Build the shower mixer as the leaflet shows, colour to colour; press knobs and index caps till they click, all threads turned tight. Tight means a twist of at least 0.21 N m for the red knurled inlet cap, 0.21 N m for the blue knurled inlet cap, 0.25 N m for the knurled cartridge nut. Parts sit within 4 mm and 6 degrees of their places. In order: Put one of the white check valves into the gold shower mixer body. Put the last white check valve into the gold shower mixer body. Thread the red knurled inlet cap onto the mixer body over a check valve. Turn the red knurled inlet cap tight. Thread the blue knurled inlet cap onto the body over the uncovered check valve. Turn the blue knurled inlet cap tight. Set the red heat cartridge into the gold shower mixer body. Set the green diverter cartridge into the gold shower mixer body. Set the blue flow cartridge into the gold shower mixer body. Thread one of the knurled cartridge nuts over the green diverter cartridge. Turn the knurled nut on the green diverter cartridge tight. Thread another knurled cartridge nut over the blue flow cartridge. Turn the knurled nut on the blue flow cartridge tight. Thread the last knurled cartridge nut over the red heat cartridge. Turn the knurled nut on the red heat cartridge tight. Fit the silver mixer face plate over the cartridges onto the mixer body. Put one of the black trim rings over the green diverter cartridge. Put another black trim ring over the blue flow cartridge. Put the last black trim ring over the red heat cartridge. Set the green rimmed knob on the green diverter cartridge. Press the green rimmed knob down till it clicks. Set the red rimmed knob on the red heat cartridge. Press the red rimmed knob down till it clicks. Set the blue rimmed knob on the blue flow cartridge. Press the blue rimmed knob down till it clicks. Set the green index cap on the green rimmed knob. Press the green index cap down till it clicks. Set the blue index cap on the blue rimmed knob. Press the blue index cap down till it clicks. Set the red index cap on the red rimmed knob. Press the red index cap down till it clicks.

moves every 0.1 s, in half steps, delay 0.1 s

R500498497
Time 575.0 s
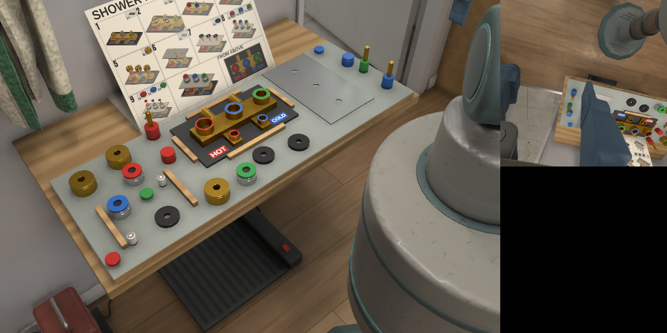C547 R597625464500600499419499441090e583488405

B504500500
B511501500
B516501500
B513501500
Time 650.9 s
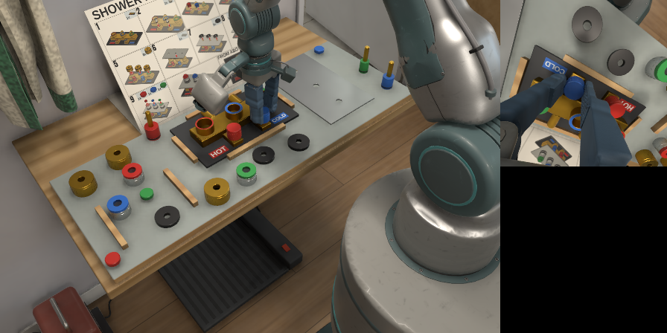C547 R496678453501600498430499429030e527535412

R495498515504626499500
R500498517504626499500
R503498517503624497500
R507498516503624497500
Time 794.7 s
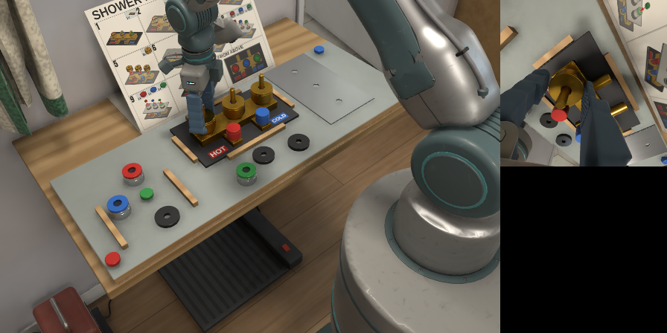C547 R467675455501600500512500599056e514541409

R475496491500378500500
R475496488501378501500
R479498481501378501500
R483498477499380501500
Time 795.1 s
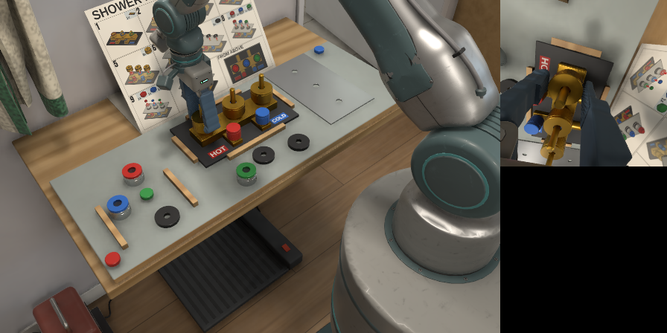C547 R462675453501600501432500574056e511543408

R489498474499380501500
R493496473499380501500
R502496470500380500500
R505496470500380500500
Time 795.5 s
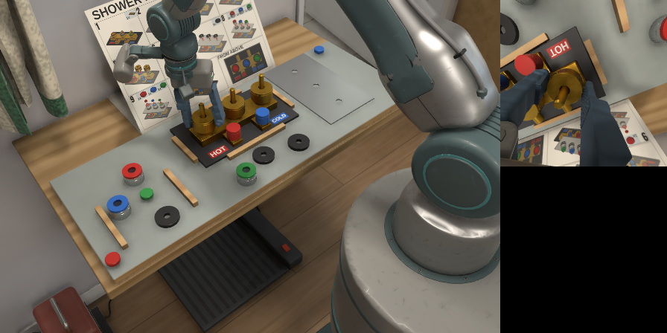C547 R459675448500600500400500497056e510542406

R512498472499378499500
R517498475499378499500
R524498479497380500500
R527498485499380501500
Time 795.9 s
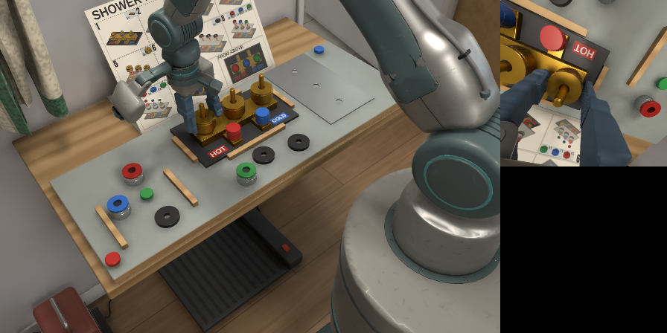C547 R462675443501600500437500422056e510540403

R528498492500380500500
R531498495499378499500
R530496502499378499500
R530498508499378499500
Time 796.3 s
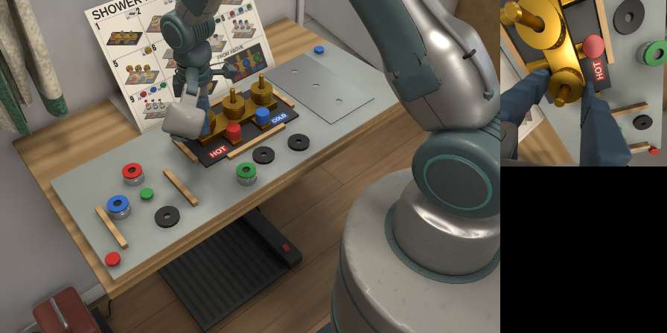C547 R467676441500600499517499402056e513537403

R527498513500380500500
R524498519500380500500
R519496523501380499500
R514498526501378499500
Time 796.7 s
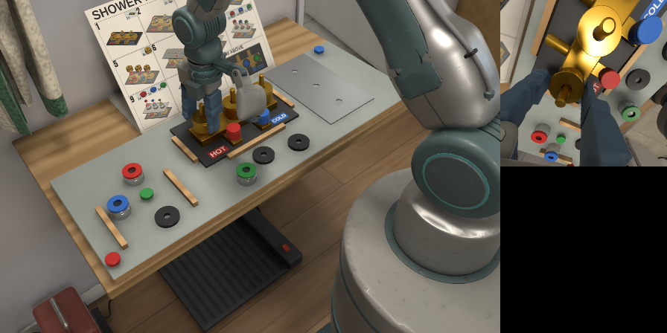C547 R472675444500600499586499448056e516537404

R508498526501378499500
R502498526500382500500
R497496523500396500500
R493496518500416500484
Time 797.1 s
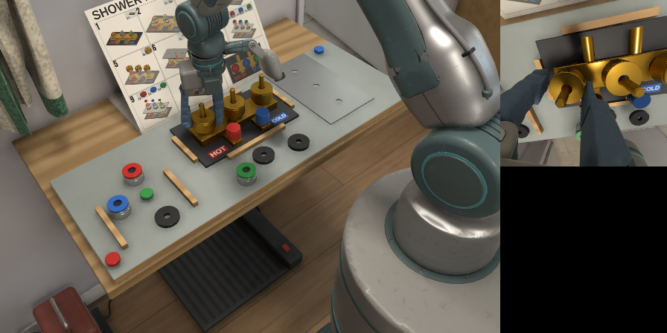C547 R473675450501600499596499530056e516538407

R496498510501450499500
R499498501
hold
hold
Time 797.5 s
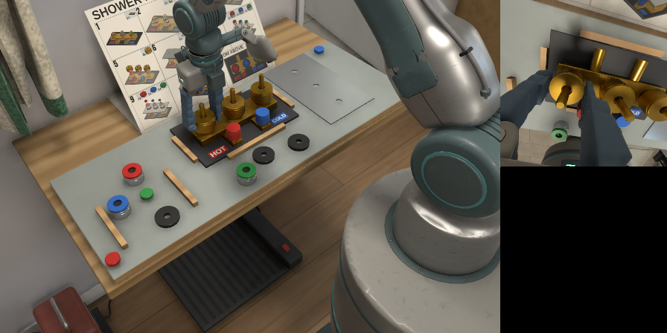C547 R472675452502600499582499557051e516539408

hold
R501498496501506501500
R503498492501532501500
R505498485500564500500
R505498476500596500500
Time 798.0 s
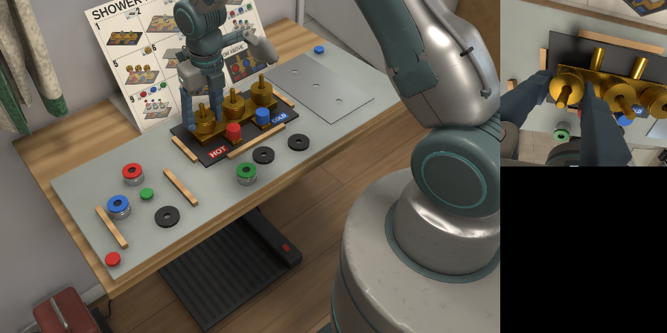C547 R472675451501600500590499544051e516538407

R501498472500616500500
R495498469500626500500
R489498472500626500500
R483498474499626501500
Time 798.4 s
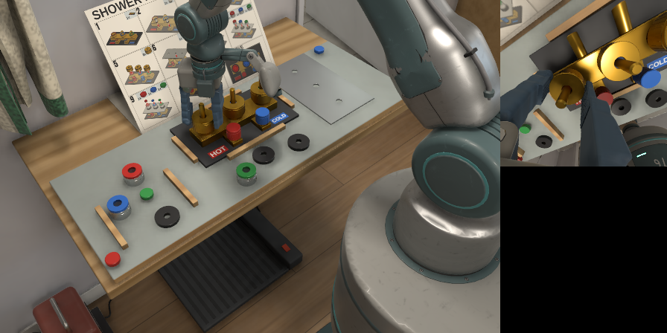C547 R473675447501600500597499476051e516537406

R479498478499626501500
R475498483499626501500
R472498488500626503500
R470498495500626503500
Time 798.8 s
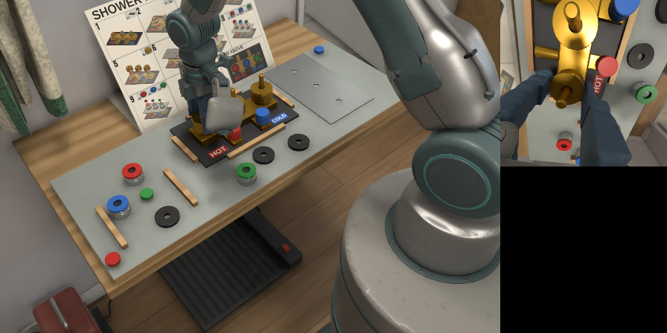C547 R469676442502600500543499410051e514537403

R470498501501626504500
R473498507501626504500
R476498512503626503500
R478498518503626503500
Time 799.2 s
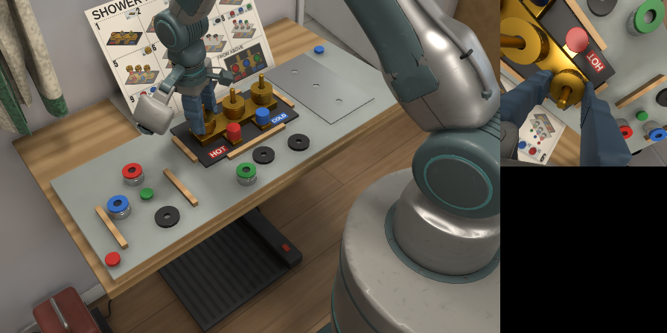C547 R464676442502600499457500410051e511539403

R484498521503626503500
R490498524503626503500
R497498525503626500500
R502498526503626500500
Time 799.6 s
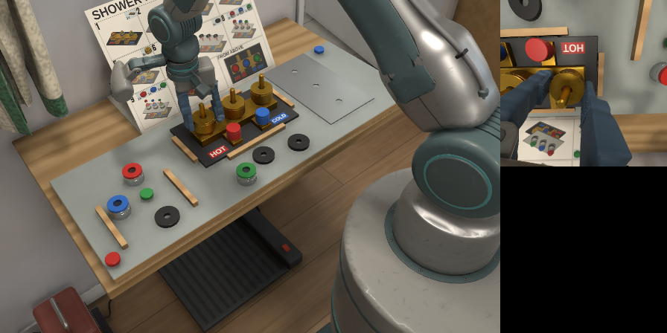C547 R460676447501600499403500477051e510542405

R509498524503626500500
R515498521503626500500
R519498517503626500500
R524498513503626500500
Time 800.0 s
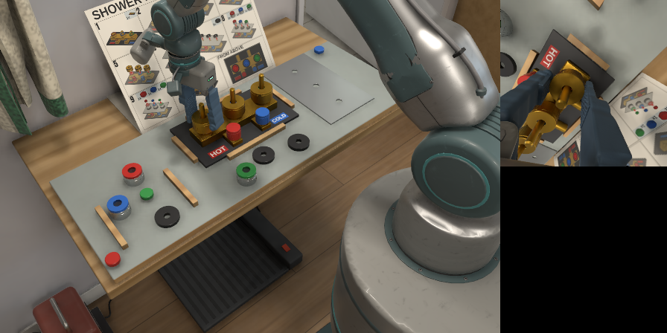C547 R461676452501600500421501561051e511543408

R527498508503626500500
R528498501501626501500
R528498495501624501500
R524498491501610499500
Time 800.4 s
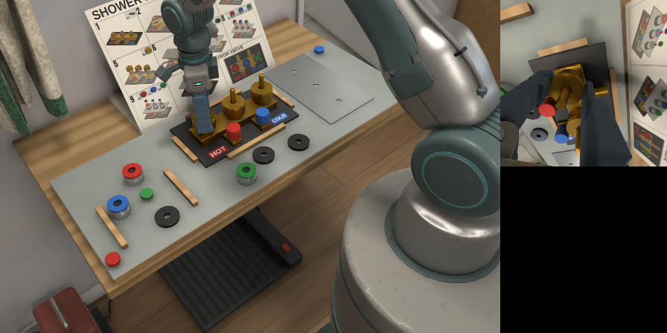C547 R467676455501600500508500600051e514541409

R520498489501588499500
R511498492501550499500
R504498493501520499500
R501498496
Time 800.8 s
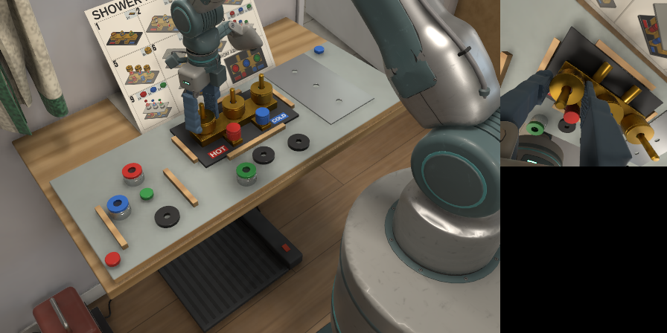C547 R470676453501600500556500583051e515540409

hold
R500498497501498499510
R500498500501492499505
R500498503501478499500
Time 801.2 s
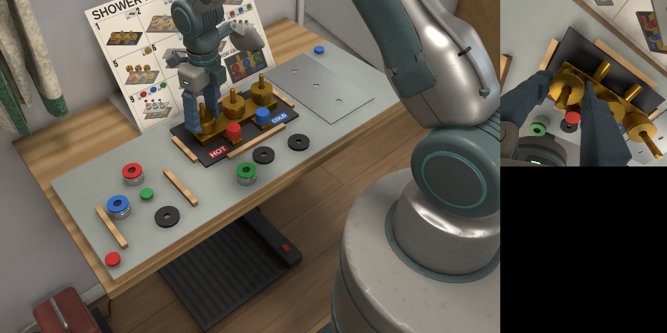C547 R470676453501600500557500582055e515540409

R489498505500438500500
R480498508500400500500
R473498504500378500500
R473498498500376500500
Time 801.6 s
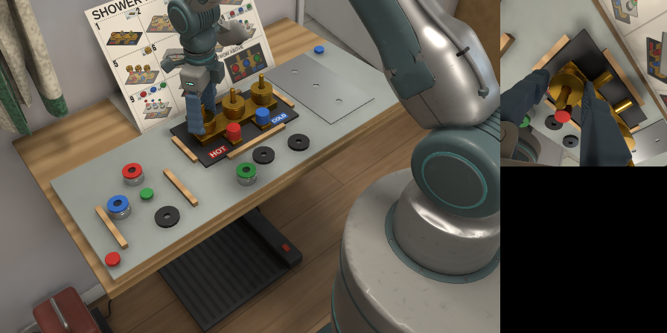C547 R468676455501600500521500598056e514541409

R475496491500376500500
R475496488501376501500
R478498480501374501500
R482498476500376500500
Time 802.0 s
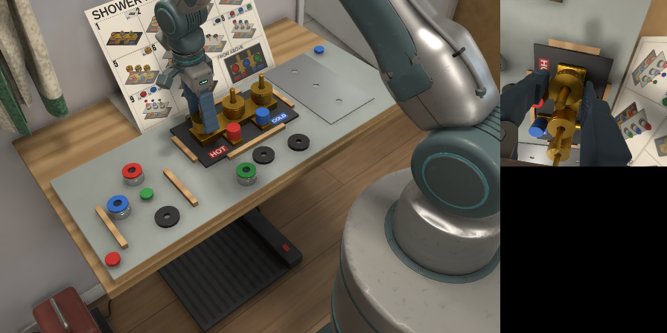C547 R462676453501600500438500579056e511543408

R489498472500376500500
R496496470499376501500
R505496470497376500500
R509496472499376499500
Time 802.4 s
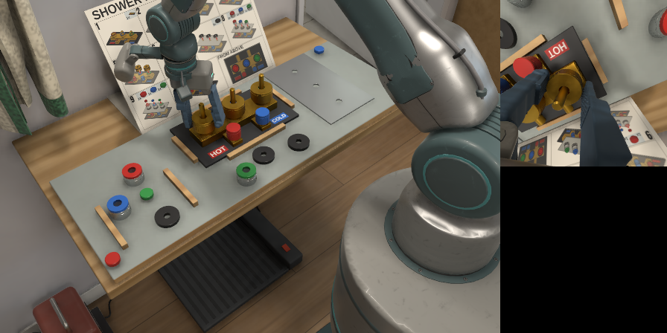C547 R459676448500600501400500502056e510542406

R513498473500376500500
R519498476499376501500
R526498481497376500500
R529498486499376499500
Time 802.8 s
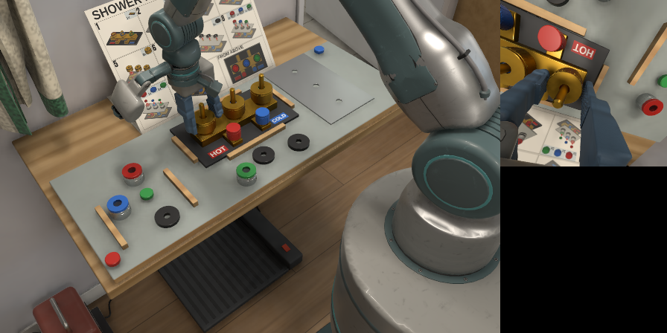C547 R462676443500600500435500424056e511540403

R530498493499376499500
R531498498499376499500
R531496506500376500500
R530496510500376500500
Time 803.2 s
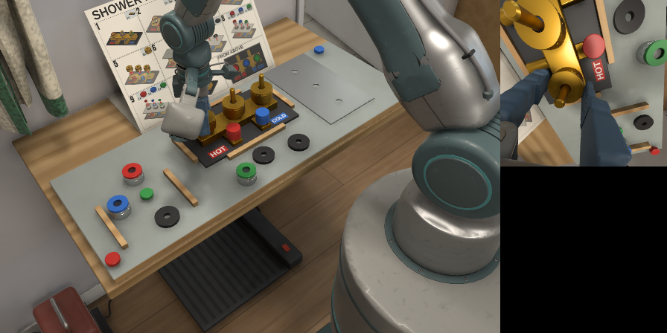C547 R468676441501600499528499404056e514537403

R527496516500374500500
R522498520500374497500
R517498526501376499500
R509498527501380499500
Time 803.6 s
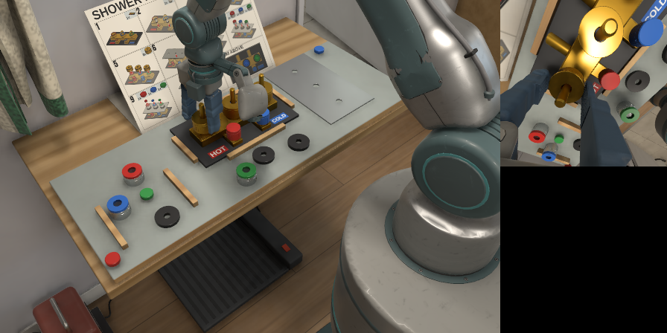C547 R472676444501600499587499451056e516537405

R504498524500392500500
R498498518500414500484
R498498510500450500500
hold
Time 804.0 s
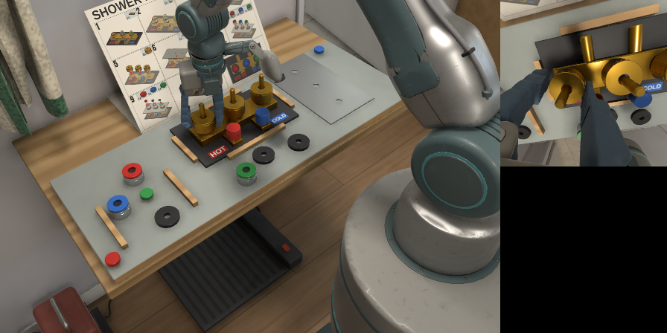C547 R473676450501600499596499529056e516538408

R500498500
R500498500501500499500
hold
R501498499500504500500
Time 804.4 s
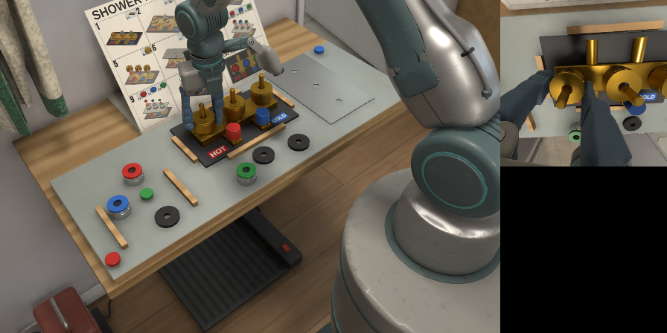C547 R473676450501600499595499532051e516538408

R502498493500530500500
R500498486500560500500
R499498479500588500500
R496498476500604500500
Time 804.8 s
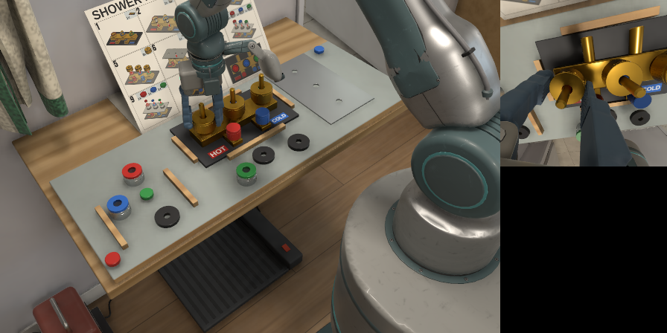C547 R473676448501600499600499505051e516538406

R491498476500612500500
R486498477500614500500
R483498480499614501500
R479498484500614503500
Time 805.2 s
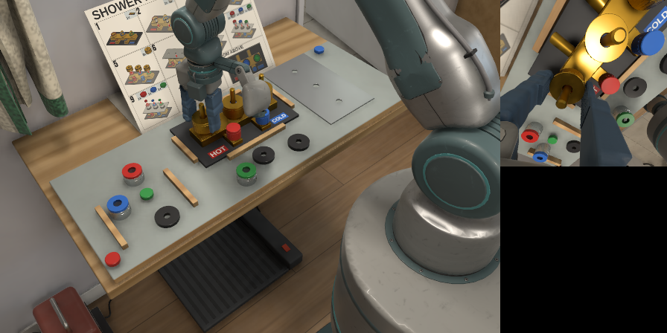C547 R471676444502600500574498433051e514537404

R478498488500614503500
R476498492500614503500
R475498497501614504500
R476498501503614503500
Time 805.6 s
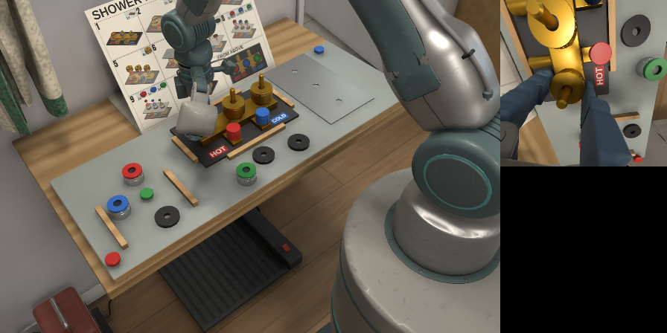C547 R467676442502600499513499401051e513538403

R477498508503614503500
R480498511503614503500
R484498515503614500500
R487498518503614500500
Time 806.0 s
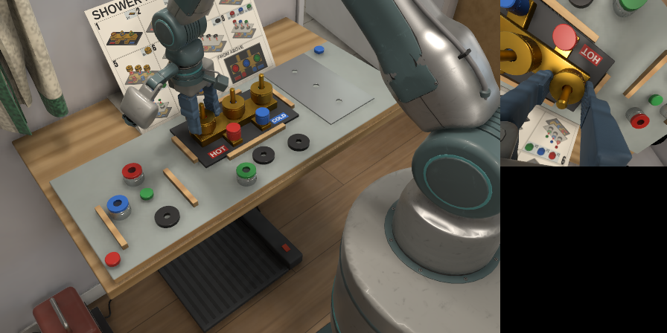C547 R462676443501600499437499423051e511540404

R491496520503614500500
R495496521503614500500
R501496521503616500500
R505498523503616500500
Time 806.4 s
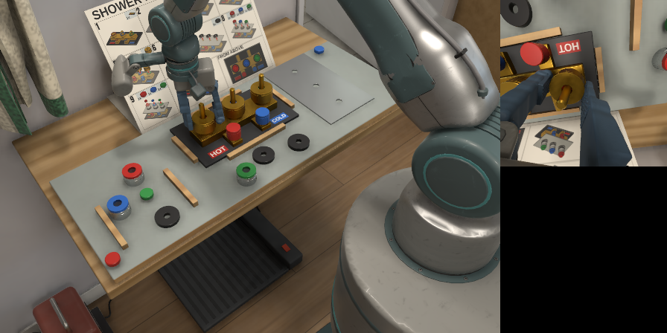C547 R460676448501600500400501499052e510542406

R508498520501604501500
R511498517501586501500
R508498509500552500500
hold
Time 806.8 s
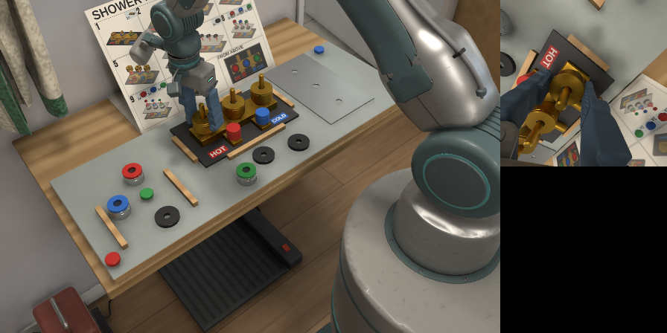C547 R461676452501600500419501559052e511543408

R503498500
hold
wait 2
R503498500500504500510
R503498500500504500504
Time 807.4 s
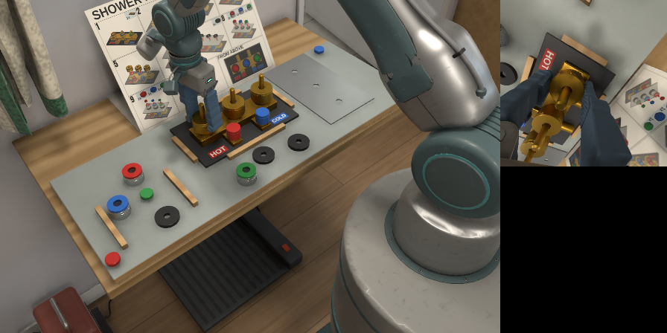C547 R461676452501600500422501562051e511543408

hold
hold
R501496499
R499496501
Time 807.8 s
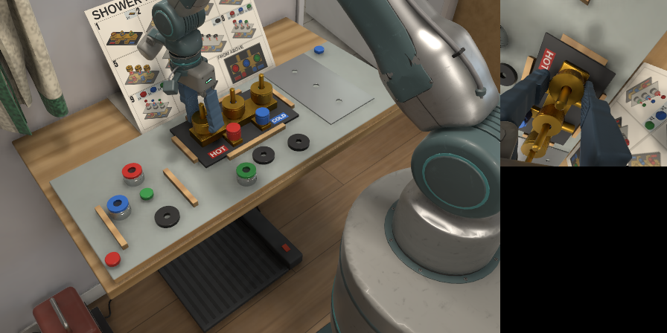C547 R462676452501600500423501564055e511543408

hold
R500498500
hold
hold
R501482499
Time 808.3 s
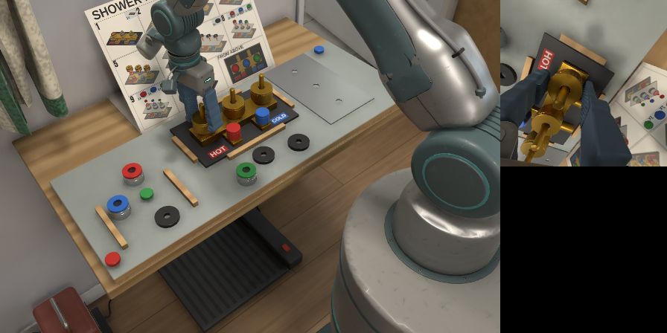C547 R461676453501600500423501564055e510543408

R503464500
R506434503501496501500
R513414510500486500460
R530418534500462500460
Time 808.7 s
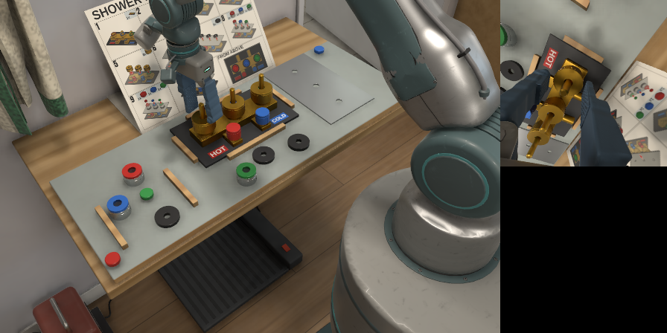C547 R461667453500600501422500562055e513540406

R551442562500436500460
R566472580500418500500
R571492588500410500500
R571508588499406499500
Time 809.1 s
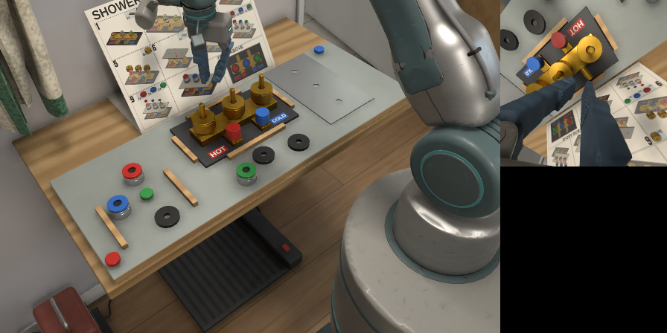C547 R471657466500600500402500521014e521535408

R566514589500404500500
R566518589500404500500
R565518590501404499500
R565520590501402499500
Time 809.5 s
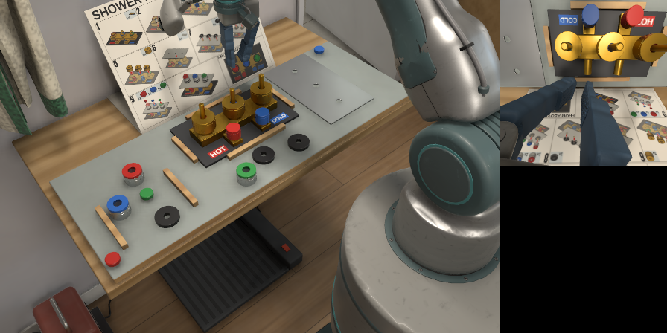C547 R486661487500600499415499448014e528542421

R562522590501400499500
R562520587500398500500
R561520586500396500500
R559520585500396500500
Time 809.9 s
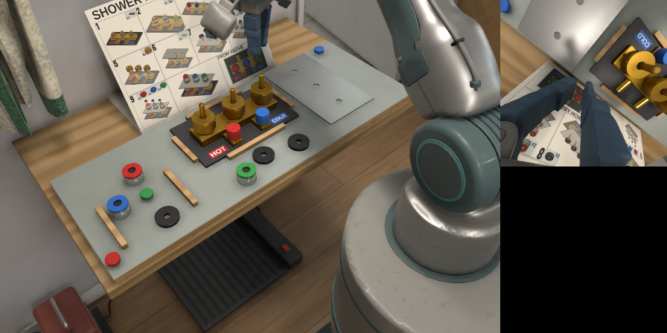C547 R497665503500600498462498408014e532549430

R558522583503398500500
R558524580503400500500
R557528573501404499500
R547540557501422499500
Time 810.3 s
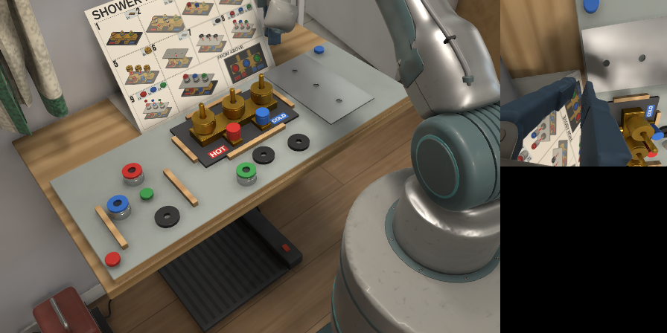C547 R508670521500600498532498405014e537561440

R532546539503444500500
R515538519503470500500
R504522504
R500510497
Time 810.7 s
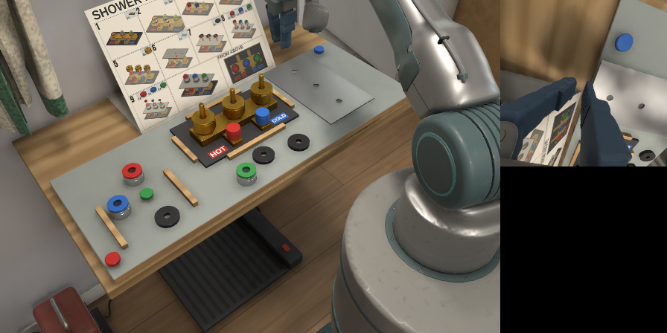C547 R514679528500600498562498422014e540573447

R500504497
R500500497
hold
hold
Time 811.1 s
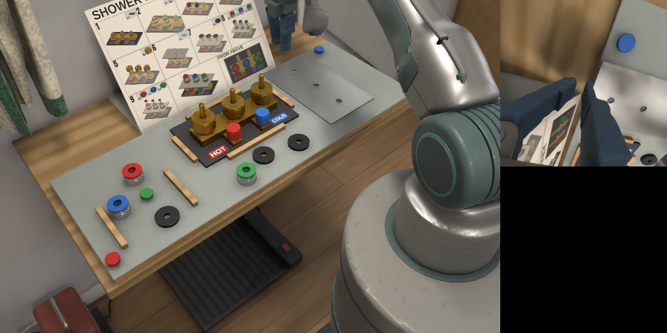C547 R514680528500600498562499422014e540574447

hold
hold
R499496496
R497496494
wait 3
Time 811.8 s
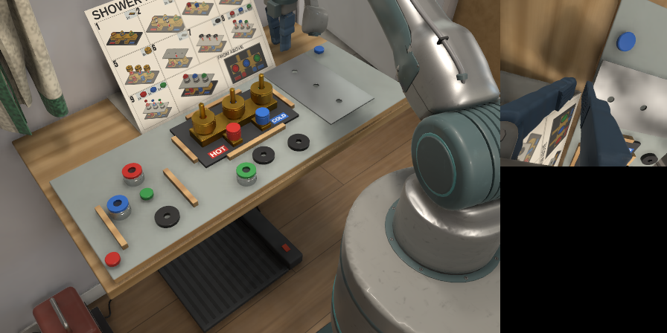C547 R514680528500600499562499421014e540573447

R499498499500512500500
R497498497500524500500
R496500499500532500500
R496498499500536500500
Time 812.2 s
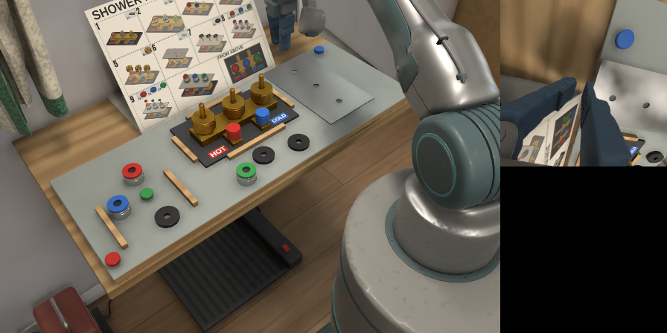C547 R514680528500600498553499415014e540574447

R496498499500540500500
R499498499500540500500
R499498499501540499500
R499498499501540499500
